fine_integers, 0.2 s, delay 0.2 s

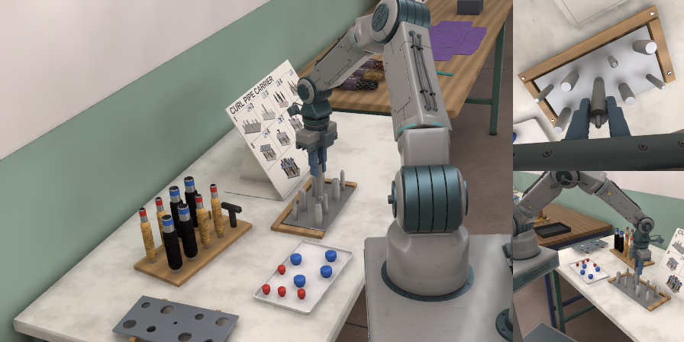R 276 -516 117, 2 3 -100, -64 -77 -3, 20. Base. Camera 194 993 906, 14 -88 -46, -99 -11 -10
27615,-51561,11731,-29246,10584,-103,2033,0,0,0

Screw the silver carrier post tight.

27333,-51814,12326,-28794,10776,-537,48,0,-1,-1
